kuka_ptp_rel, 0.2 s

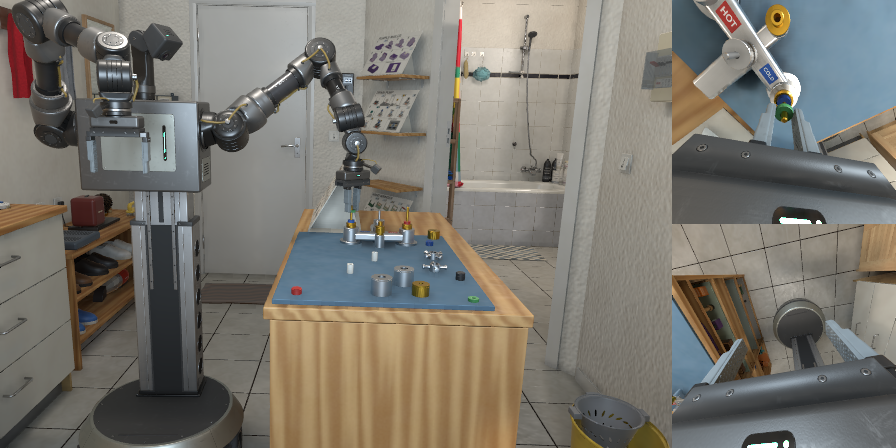R joints 141 -12 -121 91 -44 48 -161, 453 61 1144, 0 0 -100, 0 -100 0, 110. L joints 30 139 -88 124 -32 14 -57, 51 640 985, 0 -1 -100, 64 -77 1, 24. Torso joints 734. Base. Camera 1725 524 1292, -98 4 -21, 3 100 3

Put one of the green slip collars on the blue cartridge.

L: PTP_REL {A1 0.21, A2 -0.71, A3 -0.42, A4 0.04, A5 0.17, A6 -0.80, A7 0.14}
L: GRIP(0.0)
